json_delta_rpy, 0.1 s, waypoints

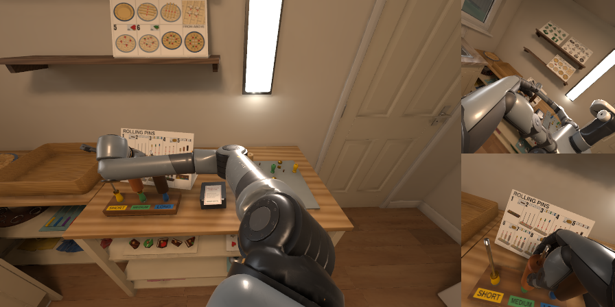R 700 -351 226, 32 11 -94, 34 -94 0, 38, tips 17 18 124, 26 71 125, 6 73 125, -14 43 57. L 170 294 632, -27 -93 -24, -96 28 -1, 96, tips 17 13 122, 29 -106 123, 6 -107 125, -18 -107 121. Base. Head -62 34. Camera 92 -78 662, 39 -73 -56, -88 -47 0

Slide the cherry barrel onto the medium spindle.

{"right": {"position": {"x": -0.3, "y": -0.1, "z": -15.0}, "rotation": {"roll": 0.0, "pitch": -0.1, "yaw": 0.0}, "grip": 0.25, "thumb": {"thumb_x": 1.2, "thumb_y": 16.6, "thumb_z": -3.0}, "index": {"index_x": 0.0, "index_y": -6.9, "index_z": -1.2}, "middle": {"middle_x": 0.0, "middle_y": -8.9, "middle_z": -2.0}, "ring": {"ring_x": 0.1, "ring_y": 0.0, "ring_z": -0.1}}, "left": {"position": {"x": -0.2, "y": 0.6, "z": 0.8}, "thumb": {"thumb_x": 0.0, "thumb_y": -0.1, "thumb_z": 0.0}}, "base": {"forward": 0.0, "left": -0.1, "turn_left": 0.0}, "head": {"pan": 0.1, "tilt": 0.0}}
